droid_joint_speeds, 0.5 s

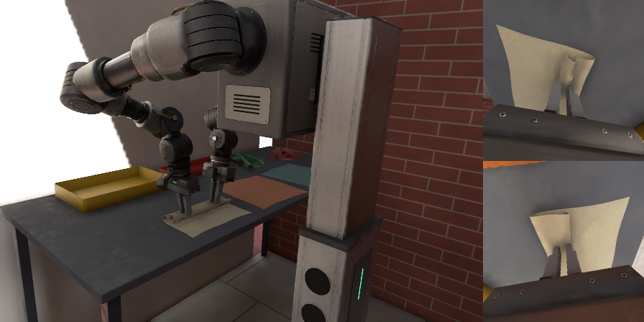R joints 76 13 -119 112 -53 -24 91, 363 -65 30, 0 18 -98, -100 0 0, 12. L joints 75 14 -116 112 -56 -25 91, 363 64 29, 0 -18 -98, 100 0 0, 12. Torso joints 804. Base. Camera -392 718 448, 62 -75 -25, -76 -64 4

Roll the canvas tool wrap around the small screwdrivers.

[-0.02, -0.01, -0.01, 0.05, -0.02, -0.05, 0.05, 0.89, -0.02, -0.01, -0.01, 0.06, -0.02, -0.06, 0.06, 0.89, 0.000, 0.000, 0.000, 0.000]
